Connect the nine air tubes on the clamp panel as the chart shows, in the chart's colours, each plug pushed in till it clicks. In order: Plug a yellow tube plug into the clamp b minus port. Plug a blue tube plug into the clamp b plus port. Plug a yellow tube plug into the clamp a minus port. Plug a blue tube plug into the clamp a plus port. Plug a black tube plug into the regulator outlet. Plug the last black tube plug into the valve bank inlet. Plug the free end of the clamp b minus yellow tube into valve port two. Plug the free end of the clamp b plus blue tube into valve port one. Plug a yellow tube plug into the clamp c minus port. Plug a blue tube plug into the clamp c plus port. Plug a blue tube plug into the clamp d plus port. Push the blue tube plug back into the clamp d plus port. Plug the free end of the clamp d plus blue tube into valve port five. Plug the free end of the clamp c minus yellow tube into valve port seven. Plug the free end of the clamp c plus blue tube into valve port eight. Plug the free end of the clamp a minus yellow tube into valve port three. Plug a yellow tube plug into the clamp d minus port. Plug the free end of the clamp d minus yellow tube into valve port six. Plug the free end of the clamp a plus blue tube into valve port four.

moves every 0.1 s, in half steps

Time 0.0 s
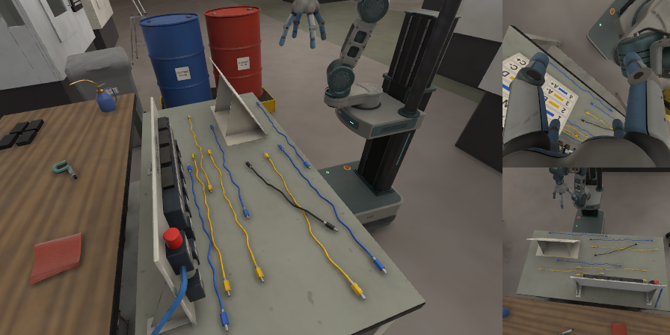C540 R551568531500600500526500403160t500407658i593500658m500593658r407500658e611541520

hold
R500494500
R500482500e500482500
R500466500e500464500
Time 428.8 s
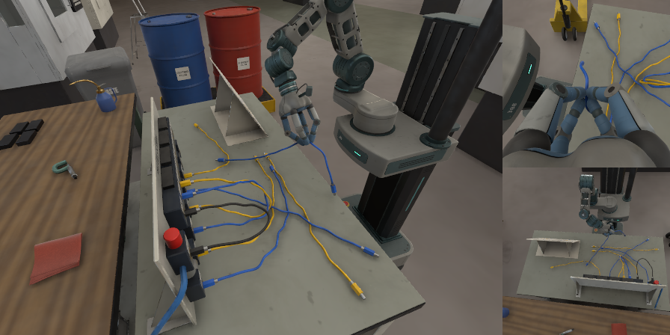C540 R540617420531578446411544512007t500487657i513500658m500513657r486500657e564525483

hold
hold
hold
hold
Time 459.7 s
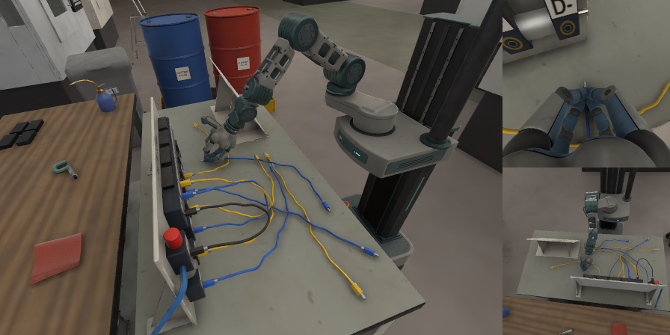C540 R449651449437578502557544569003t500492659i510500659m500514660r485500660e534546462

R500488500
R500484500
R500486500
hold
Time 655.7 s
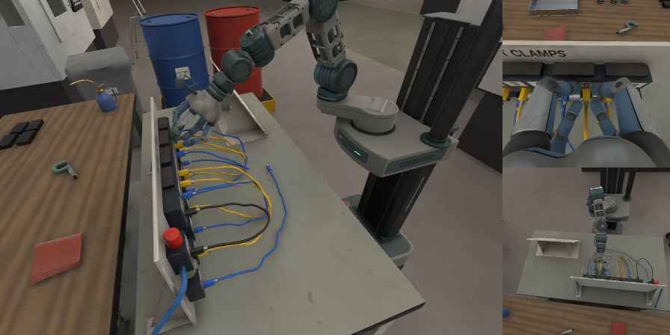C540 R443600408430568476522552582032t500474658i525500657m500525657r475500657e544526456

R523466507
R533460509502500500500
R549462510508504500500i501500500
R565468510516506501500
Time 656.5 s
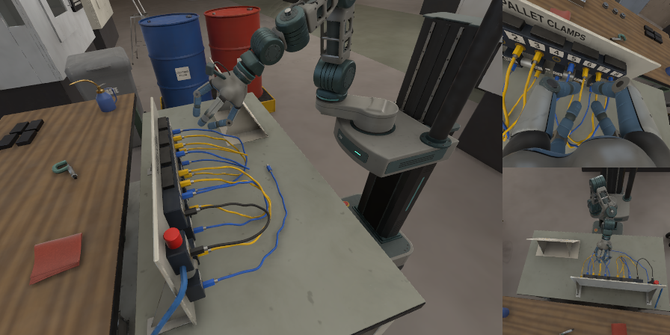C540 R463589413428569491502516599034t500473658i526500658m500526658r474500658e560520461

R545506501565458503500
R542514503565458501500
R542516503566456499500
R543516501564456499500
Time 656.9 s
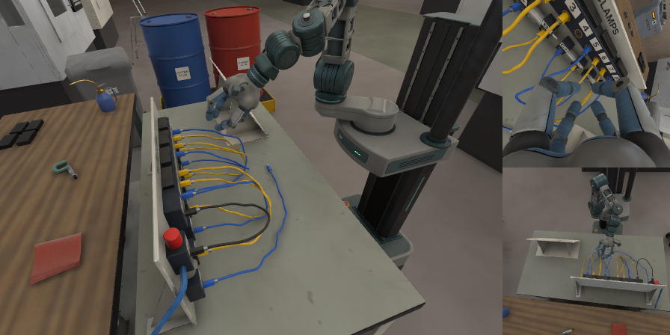C540 R472591413428570500471470591034t500473658i526500658m500526658r474500658e563519459

R543518501564458497500
R541518500562458495500
R539516500563456491500
R535514501557460490500
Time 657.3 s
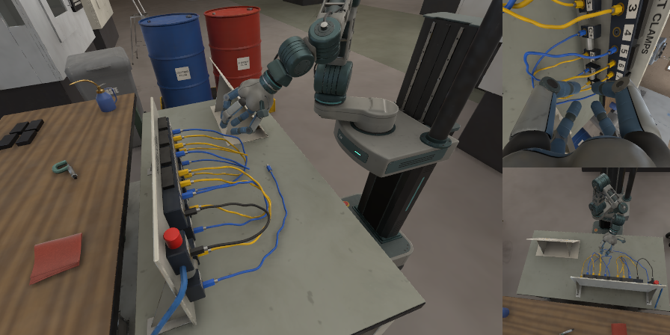C540 R481595414430571509445438556034t500473658i526500658m500526658r474500658e563519456

R522510501536476493500
R508504500515492497500
hold
R498500502500500500500
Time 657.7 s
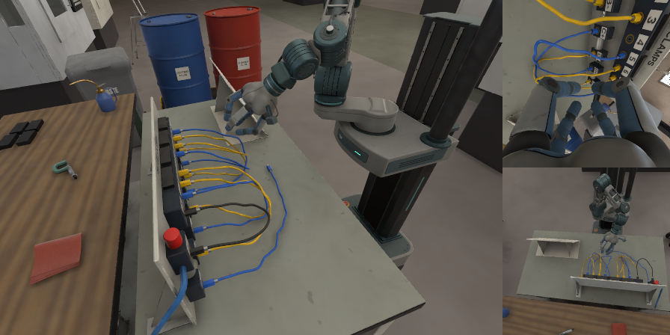C540 R483596414431571512440433544034t500473658i526500658m500526658r474500658e563519454

hold
hold
R516506499524482495500
R531512498548464488500
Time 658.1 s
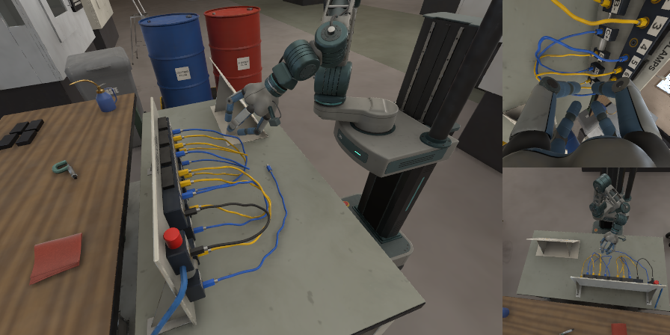C540 R485596414431571514435431531034t500473658i526500658m500526658r474500658e563519453

R537516498561456484500
R535516497561456484500
R533516497559456482500
R533516499557456479500
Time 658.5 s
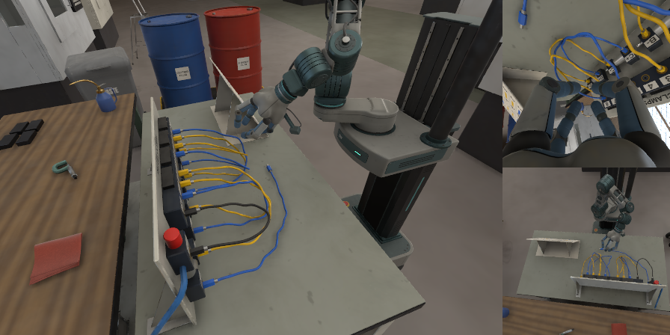C540 R492600414434572523425438478034t500473658i526500658m500526658r474500658e563519448

R531516496556456477500
R531516496556456475500
R531518496557454473500
R529518496555454471500
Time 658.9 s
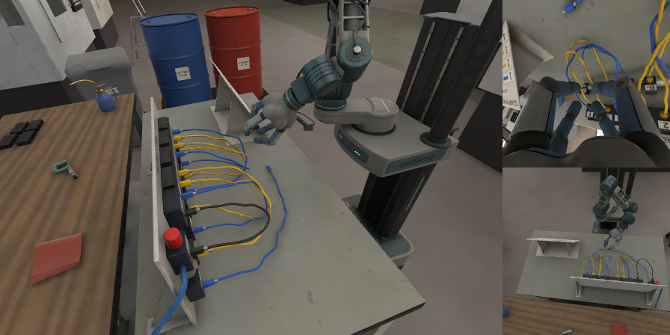C540 R499603413438572531432470434034t500473658i526500658m500526658r474500658e563520442

R529516496553456470500
R528516494552454468500
R528522494550454466500
R526530495548454465500
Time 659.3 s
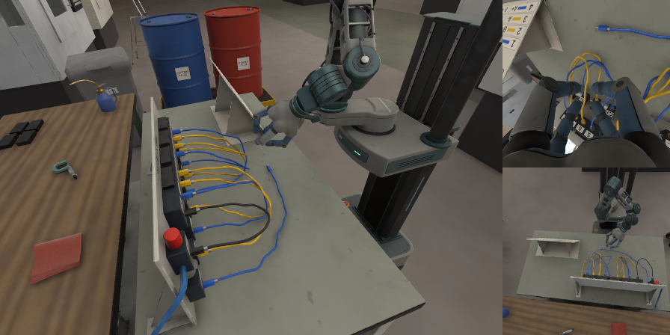C540 R504607413443573537453508412034t500473658i526500658m500526658r474500658e563520435

R526544493549454463500
R526556491544458464500
R526578491533472470500e493526443
R526592491521490480500e491538435
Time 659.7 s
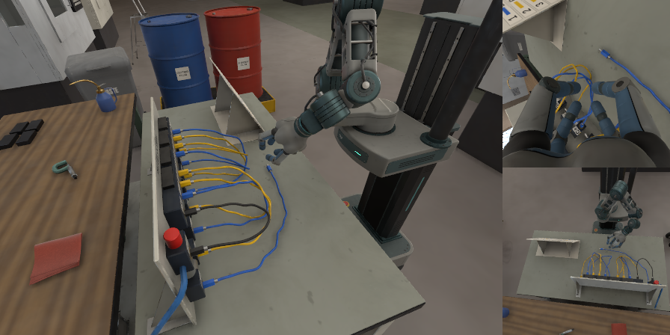C540 R511621411450574546486545412034t500473658i526500658m500526658r474500658e563524424

R520582494508502489500
R511560494501506496500
R507534497
R502516498
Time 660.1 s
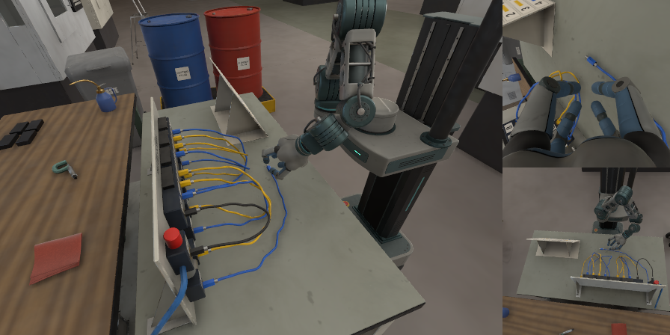C540 R513633410453574549485548413034t500473658i526500658m500526658r474500658e561530414

R500506500
R500502500
R500502500
hold
hold
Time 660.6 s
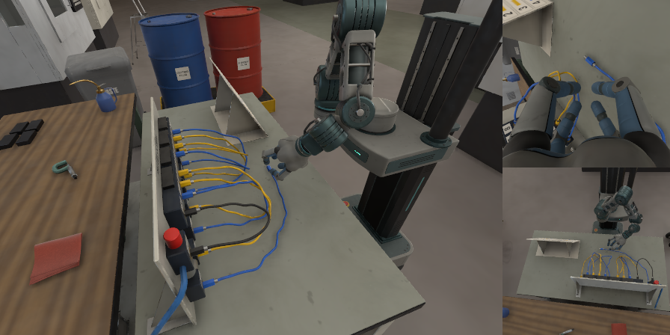C540 R513633410454574548485547413034t500473658i526500658m500526658r474500658e561530414

hold
R497506514498512498500
R494514529498522498500
R491522541498530498500
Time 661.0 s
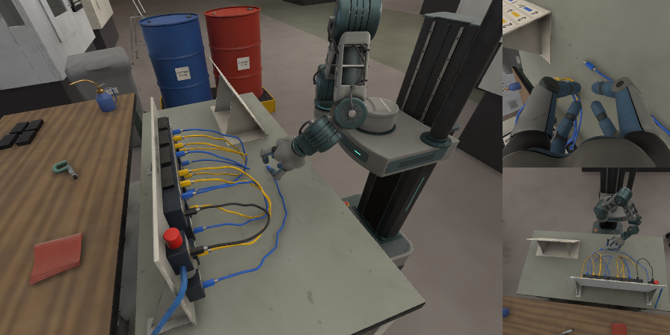C540 R513635413458575551479547414034t500473658i526500658m500526658r474500658e559531414

R492524545496534497500
R491524545496534499500
R491524545496534499500
R491526543496532497500
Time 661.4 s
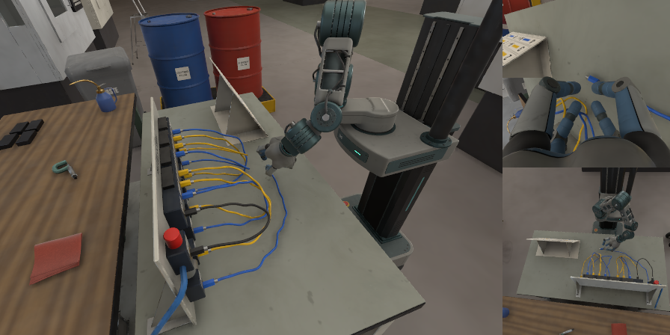C540 R511641424474577559457545422034t500473658i526500658m500526658r474500658e552534415

R491528541496530497500
R493536531498520500500
R495542522498510500500
R498536510
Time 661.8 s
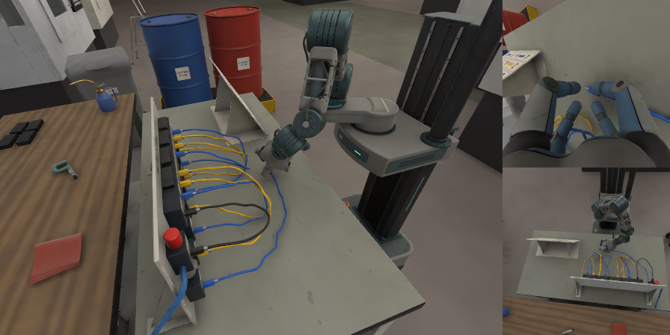C540 R510649430483578561447545428034t500473658i526500658m500526658r474500658e546538416

R499526506
R500514502
hold
R500500500
hold
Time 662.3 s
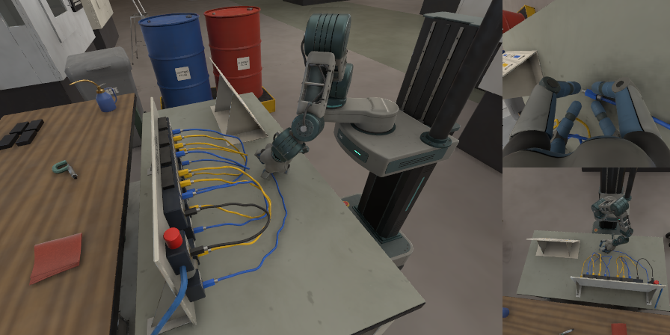C540 R510651430483578560448544427034t500473658i526500658m500526658r474500658e545539414

hold
Rt500505500i495500500m500495500r505500500
R500500500
R500502500t500505500i495500500m500494500r505500500
Rt500505500i494500500m500494500r505500500
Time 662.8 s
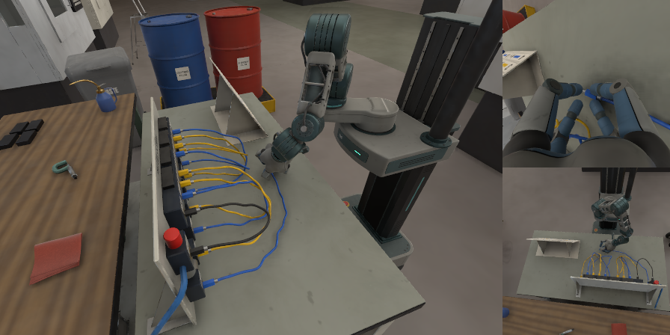C540 R510651430483578560448544427024t500478658i522500658m500521658r478500658e545540414

Rt500505500i495500500m500494500r505500500
Rt500505500i494500500m500494500r505500500
Rt500505500i494500500m500494500r505500500
Rt500505500i493500499m500493499r505500500
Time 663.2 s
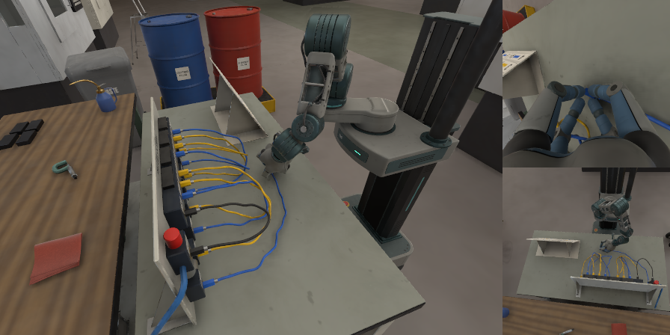C540 R510651430483578560448544427013t500485658i518500659m500517659r484500658e545540414

Rt500505500i492500499m500492499r506500500
Rt500505500i491500498m500491498r506500500
Rt500506500i490500498m500490498r506500500
Rt500504499m500491497r505500499
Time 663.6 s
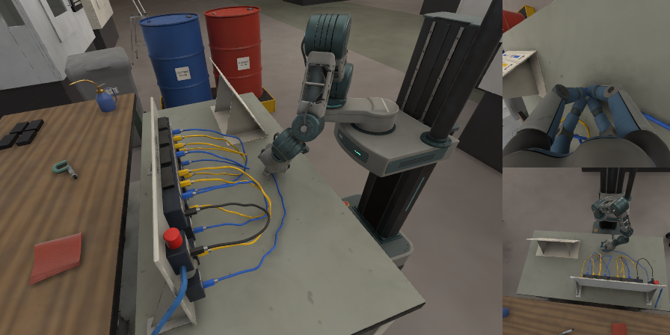C540 R510651430483578560448544427007t500489659i517500661m500516661r489500659e545539414

Rt500505497i487500494m500487494r508500496
R500504502t500509495i481500491m500481491r514500493
Rt500511494i478500489m500478489r516500491
R500504502i479500489
R500506502t500510495
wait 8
R500504502
R500502502
R500500502
R500496502
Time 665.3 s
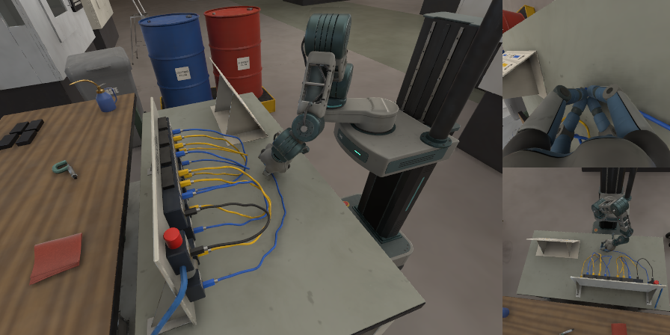C540 R510651430483578560448544427004t500491658i515500661m500514661r490500658e545539414

R500494502
hold
R500498500
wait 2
R500498500t500516491i470500482m500470482r524500485
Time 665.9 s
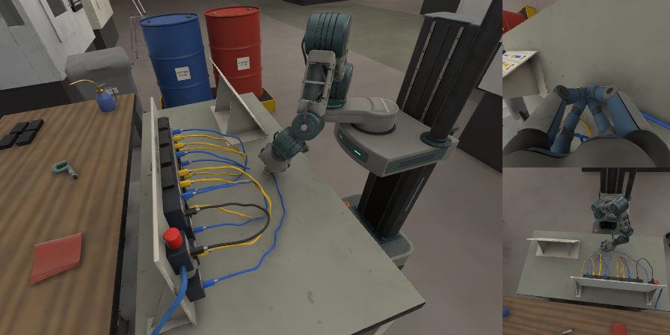C540 R510650430483578560448544427004t500491658i515500661m500514661r490500658e545539415

Rt500524484i459500470m500458469r536500473
R500498500t500526481i455500465m500455464r539500468
R500496500r539500468
hold
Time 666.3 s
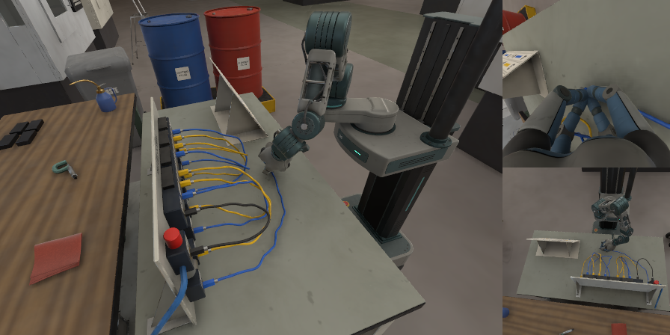C540 R510650430483578560447544427002t500493657i514500660m500513660r491500658e545539415

R500496500
R500494500
R500492500
R500494500
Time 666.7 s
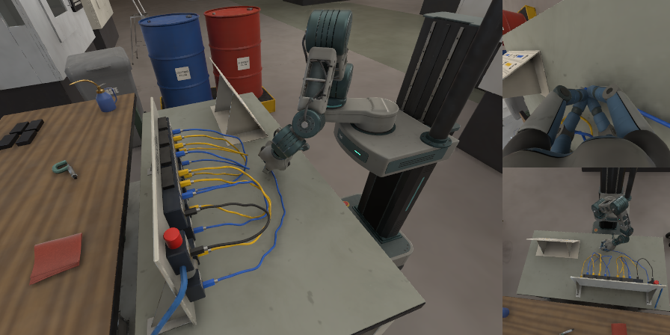C540 R510648430482578560448544427002t500493657i514500660m500513660r491500658e546538416

hold
hold
R502472500500498500500
R504442499500494500500
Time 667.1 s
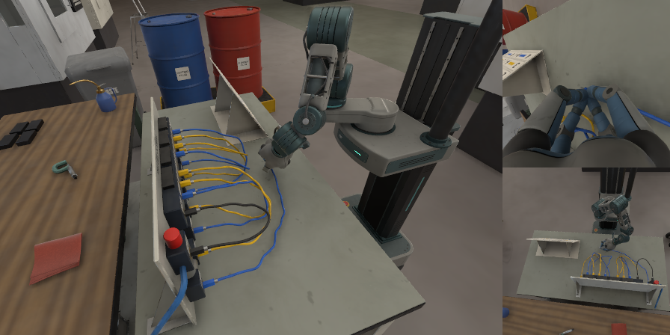C540 R510644430482578560448544427002t500493657i514500660m500513660r491500658e547536417

R516424493500482500500
R525422487502470500500
R530422484502464500500
R530424486502462500500
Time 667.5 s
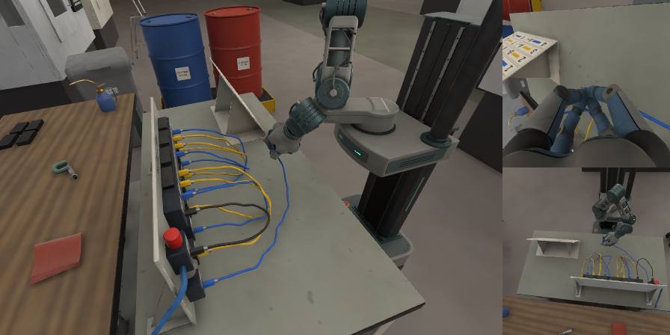C540 R515628427469578555465544417002t500493657i514500660m500513660r491500658e557526426

R526428485502460500500
R522434482502460500500
R514440482502460500500
R508446481502460500500
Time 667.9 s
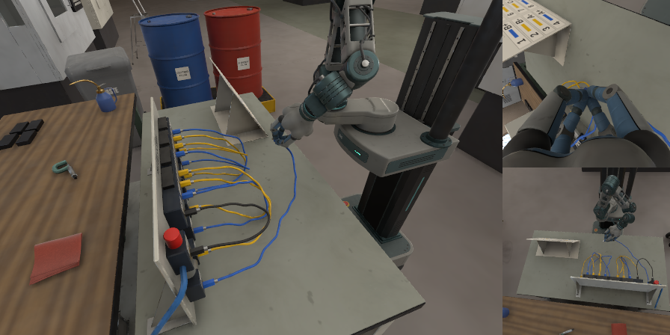C540 R518615423455578543490544411001t500493657i514500660m500513660r491500658e565519440

R504450482502460500500
R500452480502460500500
R498454481500460500500e507500553
R498456481500460500500e507502553
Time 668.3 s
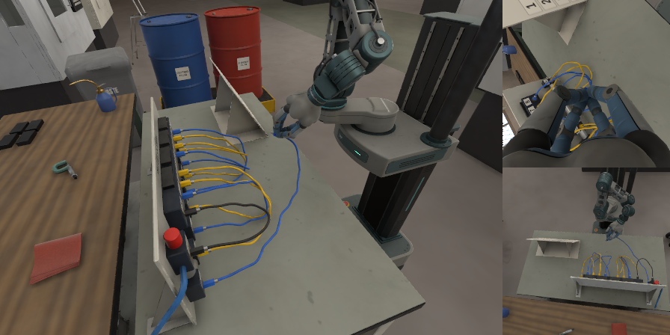C540 R518605419444578529517544412001t500493657i514500660m500513660r491500658e566518451

R497454485500460500500
R496454479502460500500
R492456478502462500500
R486458479500462500500
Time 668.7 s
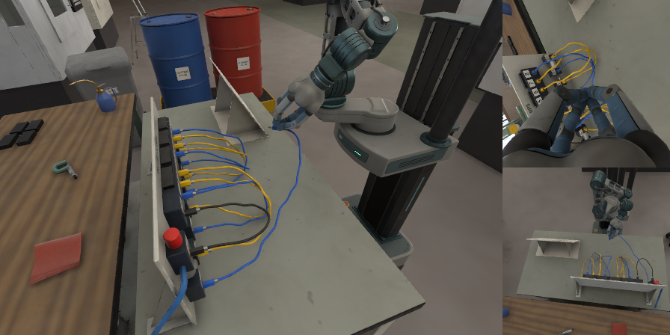C540 R517595414439578512541545420001t500493657i514500660m500513660r491500658e566518462

R467462475498462500500
R441468467500464498500
R416480462500470498500
R400492459498474498500
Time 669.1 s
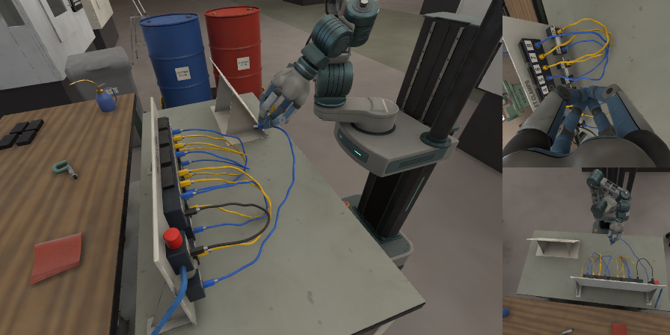C540 R503590407439579498560544433001t500493657i514500660m500513660r491500658e567518467

R392504459498478498500
R391510463498480500500
R392518461498482500500
R393522463498482500500
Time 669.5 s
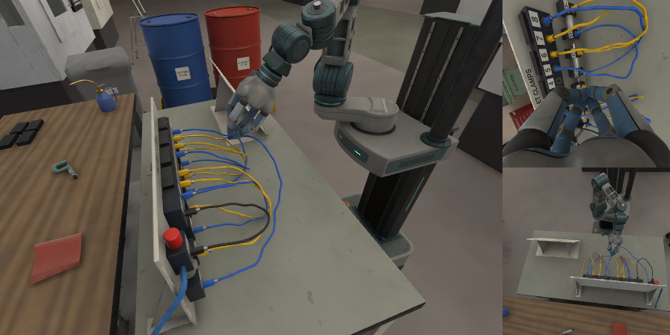C540 R481592398441580489569543442001t500493657i514500660m500513660r491500658e564518457

R391524463498484500500
R393524463498486500500
R401526465498488500500
R416528470498490500500
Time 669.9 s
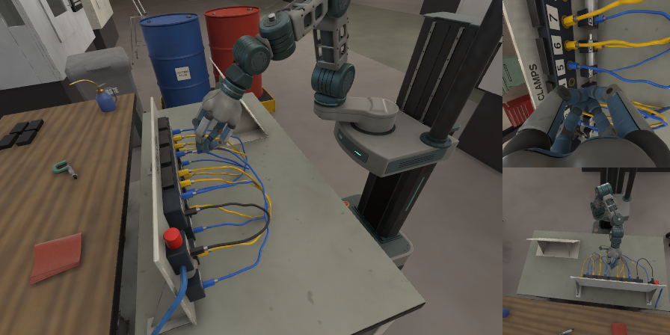C540 R460597390444581484575542449001t500493657i514500660m500513660r491500658e550522446

R445530480498492500500
R473530490
R491522496
R498514502
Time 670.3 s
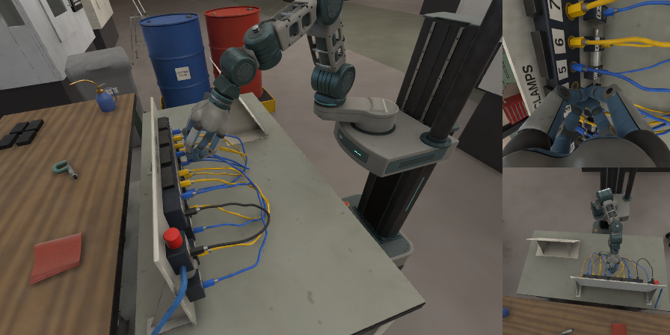C540 R454602388444581482577542451001t500493657i514500660m500513660r491500658e544526442

R498508502
hold
hold
R500502500
hold
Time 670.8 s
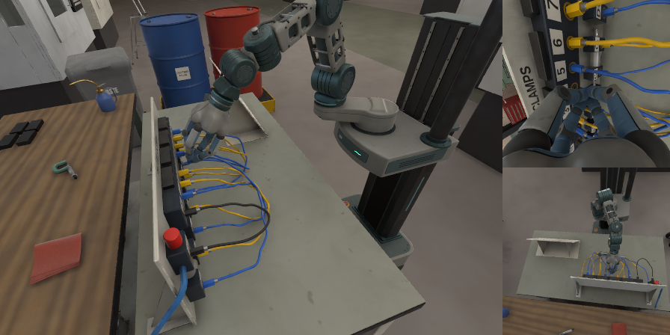C540 R454603388444581482576542451001t500493657i514500660m500513660r491500658e544526442

hold
hold
R491498496500498502500
R483496492499496504500
R479496492
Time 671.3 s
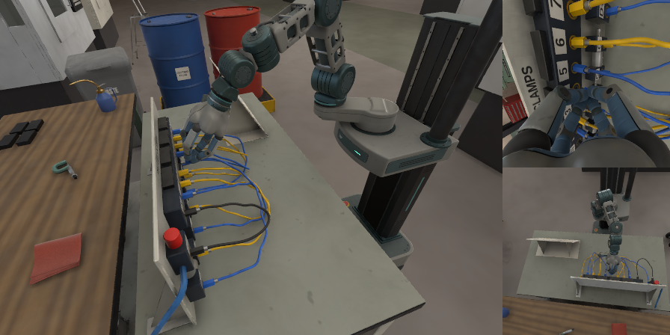C540 R452603388443580481577542451001t500493657i514500660m500513660r491500658e543526441

R483498494
R485500495
R487500495
R488498498
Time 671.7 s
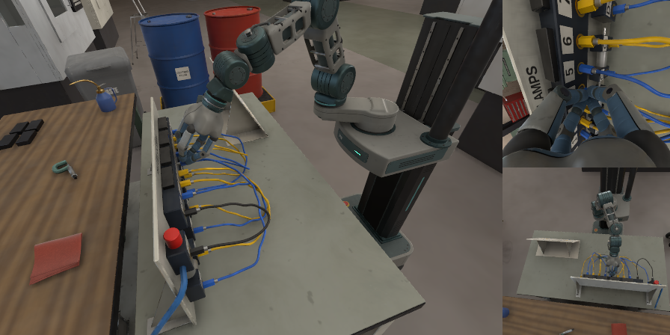C540 R449603387444580481577542452001t500493657i514500660m500513660r491500658e540527440

hold
hold
hold
R490500498
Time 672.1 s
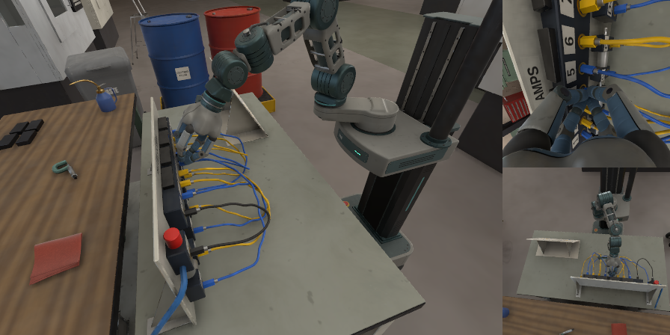C540 R449603386444580481577542452001t500493657i514500660m500513660r491500658e540528439

R483500494
R477498493500500500500
R475498493500500500500
R481498494497500504500
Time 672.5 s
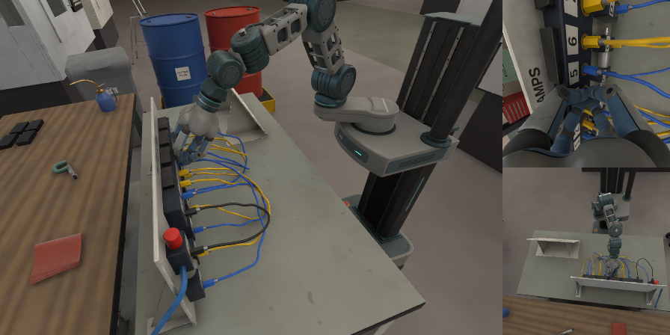C540 R447603386445582481578541453001t500493657i514500660m500513660r491500658e538529438

R485498495496500511500
R487500495492500519500
R489500496491500523500
R490500498491500525500
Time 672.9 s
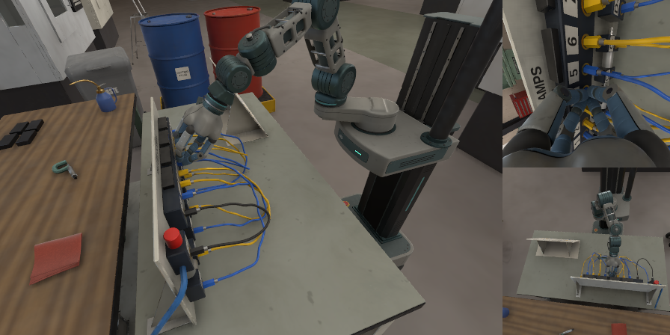C540 R447603386437575478573547451002t500493657i514500660m500513660r491500658e540528440

R492500498491500523500e513500515
R494500499494500517500e510504512
R498498500i455500465
hold
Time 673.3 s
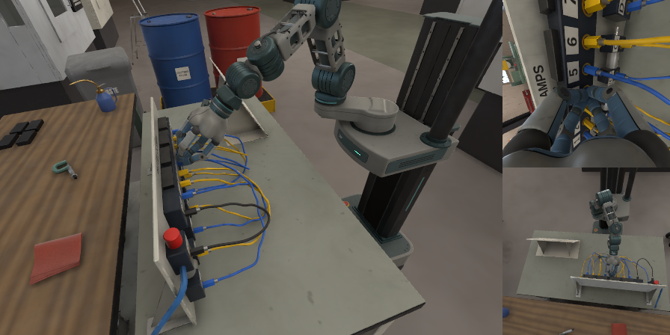C540 R448603386431569476569552450002t500493657i514500660m500514661r491500658e543528442

Rm500455464
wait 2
R496498499t500521485i459500469m500459469r535500473
Rt500506493i478500484m500479484r516500487
Rt500487500i502500495m500503495r492500497
Rt500482501i511500497m500512497r483500499
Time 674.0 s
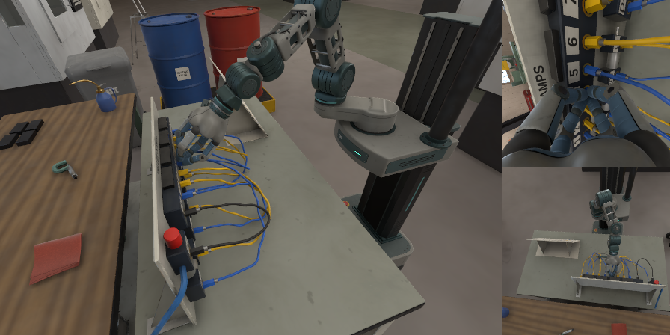C540 R447603386431568476569552450007t500489655i516500659m500515659r489500656e543528442

Ri512500498m500513498r484500501
Rt500488503i512500500m500513500
Rt500491502i505500500m500505500r492500502
Rt500491503i501500501m500500501r492500503
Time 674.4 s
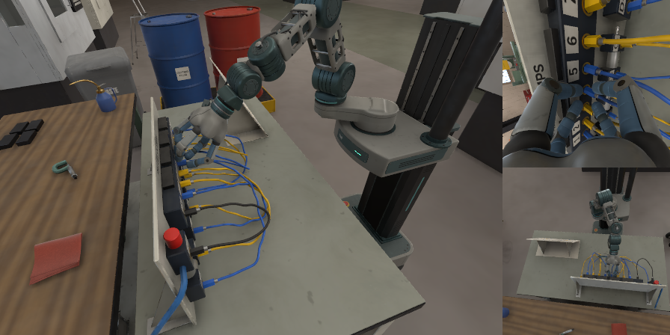C540 R448603386431568476569552450031t500479655i528500657m500528657r478500656e543527442

R496498501t500490503i498500501r492500503
R496498501t500493503i499500500m500499500r495500502
R496498501t500500501i494500497m500494497r503500499
R498498502t500505498i490500495m500490495r509500496
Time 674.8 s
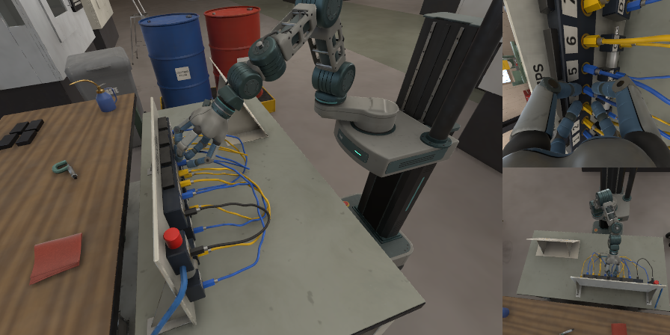C540 R449603386431568476569552450030t500477656i526500657m500526657r476500656e544527442

R500496502t500503499i493500497m500493497r507500497
R506494501t500495502i504500502m500504502r495500502
R510488502
R515482505i506500503
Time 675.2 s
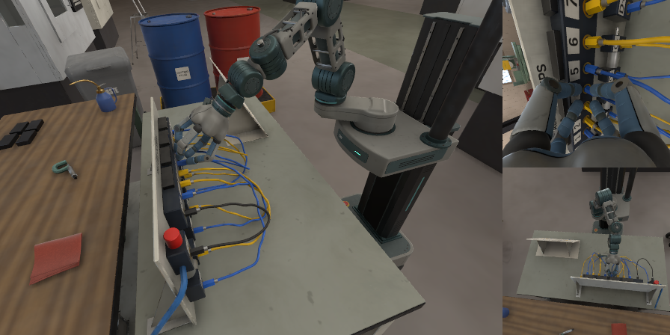C540 R449601387430568476569552449030t500475657i524500656m500524656r477500656e545527443

R521472506
R527462510
R531458519
R531464535
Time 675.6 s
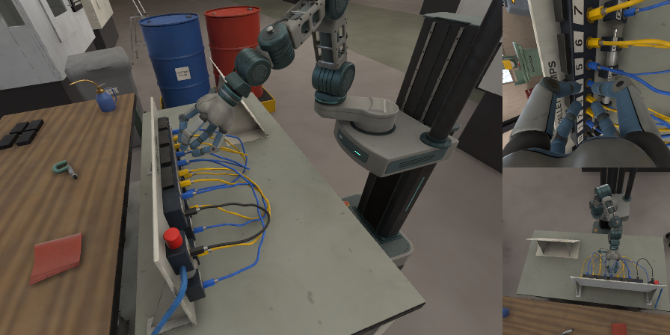C540 R454594389430568476569552449033t500474658i526500657m500526657r475500657e550523448

R532464554500502498500r499500500
R535460569
R535458579501500496500
R531462586501500496500
